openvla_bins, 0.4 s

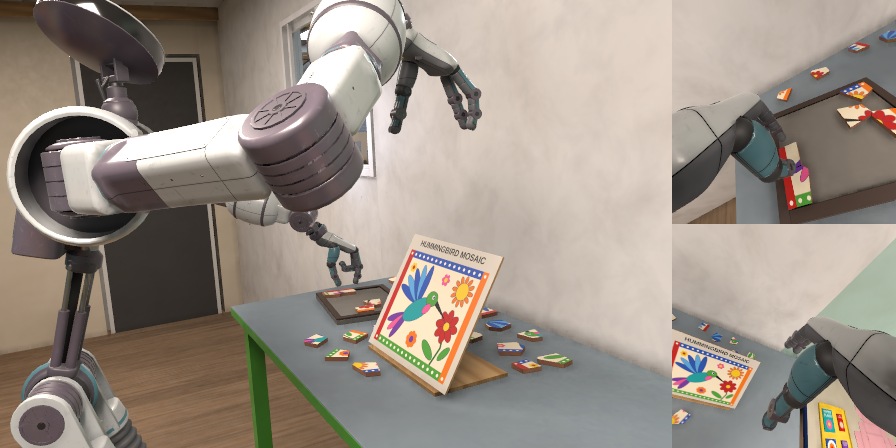R 178 -189 1037, 6 98 16, 97 -10 23, 119, tips 21 -14 152, 30 130 154, 6 130 155. L 36 183 1834, 11 99 1, -94 11 -33, 22, tips 21 -28 153, 22 -88 155, 8 -54 93. Base. Camera 538, -6 -99 -16

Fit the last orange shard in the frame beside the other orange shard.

128 128 128 128 128 128 255 128 128 128 128 128 128 128 128 128 140 118 128 128 113 126 33 128 123 127 129 133 127 128 128 127 128 128 128
